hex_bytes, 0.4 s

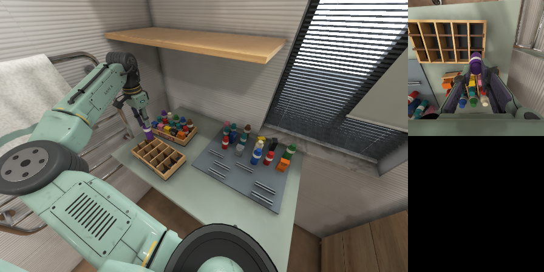R -268 383 490, 0 100 0, -81 0 59, 20. Base. Camera 545, 0 69 72, 100 0 0

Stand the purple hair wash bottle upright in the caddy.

7E37FD8B8800800800E43800800800
